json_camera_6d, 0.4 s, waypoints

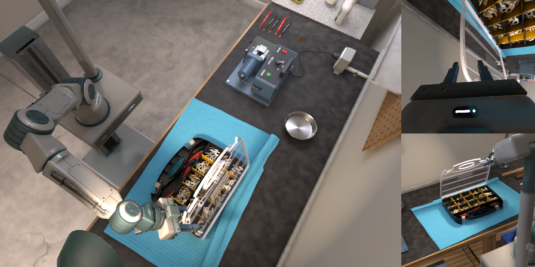R -26 271 808, 77 22 60, -29 -71 64, 45. Camera 1124, 1 -41 -91
{"arm": {"position": [-0.026, 0.271, 0.808], "rotation": [-0.571, 0.665, 0.481, -0.293, -0.712, 0.638], "gripper": 0.045}}

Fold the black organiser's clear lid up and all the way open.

{"arm": {"position": [-0.012, 0.285, 0.810], "rotation": [-0.569, 0.581, 0.582, -0.245, -0.795, 0.554], "gripper": 0.048}}
